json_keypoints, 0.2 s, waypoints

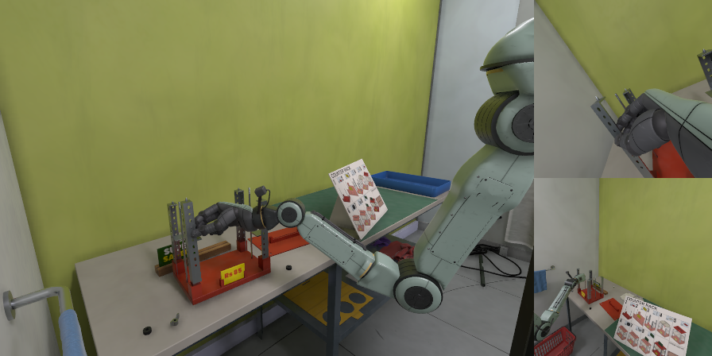R 775 -21 218, 74 59 -34, 65 -75 10, 0, tips 19 48 148, 30 66 150, 8 64 149, -13 52 67. Base. Camera 447 618 528, 19 -95 -24, -98 -19 -2
{"arm": {"points": [686.7, -91.4, 258.6, 768.5, -13.4, 216.9, 781.5, -28.5, 218.9], "thumb": [19.4, 47.9, 148.2], "index": [30.0, 65.9, 149.8], "middle": [8.4, 64.0, 148.9], "ring": [-13.4, 51.8, 66.9]}, "base": [0.0, 0.0, 0.000]}

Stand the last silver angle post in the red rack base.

{"arm": {"points": [686.8, -92.4, 255.5, 768.3, -13.1, 215.9, 781.5, -28.0, 218.3], "thumb": [19.4, 61.9, 143.2], "index": [29.0, 59.7, 147.6], "middle": [7.4, 55.9, 144.5]}}
